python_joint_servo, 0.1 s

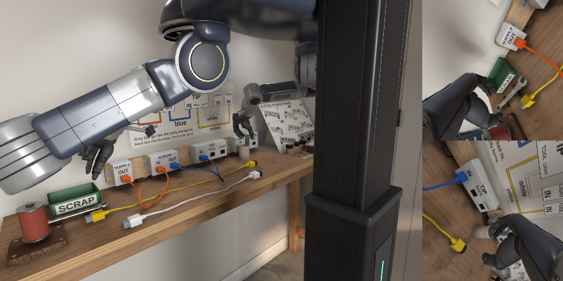R joints 64 77 -101 119 28 -85 48, 457 -297 1030, 2 -47 -88, 100 5 0, 44, tips 15 18 124, 23 76 125, 6 76 125, -10 40 66, -21 39 60. L joints 77 67 -95 119 24 -82 31, 451 350 1029, 1 46 -89, -100 3 0, 44, tips 15 -17 124, 24 -76 125, 6 -76 125, -10 -40 66, -21 -39 59. Torso joints 674. Base. Camera -293 467 1250, 78 -58 -21, -61 -79 -6
right.servo_j([1.114, 1.345, -1.766, 2.084, 0.487, -1.488, 0.846])
right.gripper.move(0.044)
right.move_thumb(0.015, 0.018, 0.124)
right.move_index(0.023, 0.076, 0.125)
right.move_middle(0.006, 0.076, 0.125)
right.move_ring(-0.010, 0.040, 0.066)
right.move_little(-0.021, 0.039, 0.060)
left.servo_j([1.338, 1.166, -1.663, 2.076, 0.425, -1.435, 0.547])
left.gripper.move(0.044)
left.move_thumb(0.015, -0.017, 0.124)
left.move_index(0.024, -0.076, 0.125)
left.move_middle(0.006, -0.076, 0.125)
left.move_ring(-0.010, -0.040, 0.066)
left.move_little(-0.021, -0.039, 0.059)
torso.move(0.674)
base.move(0.000, 0.000, 0.000)

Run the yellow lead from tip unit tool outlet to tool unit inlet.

right.servo_j([1.130, 1.282, -1.849, 2.041, 0.393, -1.463, 0.893])
right.move_thumb(0.015, 0.017, 0.124)
right.move_index(0.023, 0.077, 0.125)
right.move_ring(-0.010, 0.041, 0.065)
right.move_little(-0.021, 0.039, 0.059)
left.servo_j([1.360, 1.111, -1.752, 2.031, 0.331, -1.378, 0.580])
left.gripper.move(0.045)
left.move_index(0.024, -0.077, 0.125)
